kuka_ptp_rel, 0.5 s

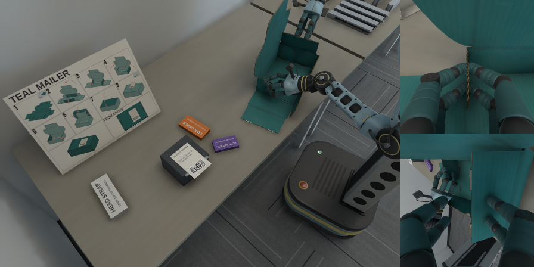R joints 77 56 -103 104 121 -42 111, 428 -90 914, -5 70 -71, 5 -71 -70, 58, tips 19 -36 131, 19 38 131, -19 38 131, -19 -37 131. L joints -18 12 -31 107 -51 -41 153, 454 124 806, 87 4 -48, 6 -100 1, 0, tips 19 6 130, 19 -6 130, -19 -6 130, -19 6 130. Torso joints 745. Base. Camera 221 946 1619, 33 -48 -81, -83 -56 -1

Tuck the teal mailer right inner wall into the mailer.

R: PTP_REL {A1 -5.16, A2 10.55, A3 5.10, A4 -6.35, A5 7.75, A6 -8.13, A7 -17.71}
R: GRIP(52.6)
R: SET_thumb({thumb_x 0.0, thumb_y 3.0, thumb_z 0.0})
R: SET_index({index_x 0.0, index_y -4.2, index_z 0.2})
R: SET_middle({middle_x 0.0, middle_y -2.4, middle_z 0.0})
R: SET_ring({ring_x 0.0, ring_y 3.6, ring_z 0.0})
L: PTP_REL {A1 -0.12, A2 -0.84, A3 -0.24, A4 -1.17, A5 -2.97, A6 0.02, A7 1.10}
L: SET_thumb({thumb_x 0.1, thumb_y 0.6, thumb_z 0.9})
L: SET_middle({middle_x 0.0, middle_y -0.5, middle_z 1.3})
L: SET_ring({ring_x 0.0, ring_y -0.9, ring_z -1.0})
